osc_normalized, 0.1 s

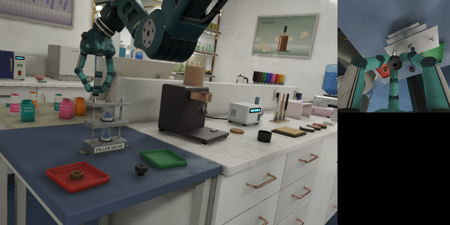R 510 -331 1070, 0 0 -100, -99 -13 0, 24, tips 0 -18 151, 19 11 151, -19 11 151. Camera 104 344 1160, 26 -95 -18, -95 -28 11

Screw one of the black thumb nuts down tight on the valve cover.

[0.004, 0.001, -0.020, 0.000, 0.000, 0.000, 0.88, 0.000, 0.000, 0.000, 0.000, 0.000, 0.000, 0.000, 0.000, 0.000]
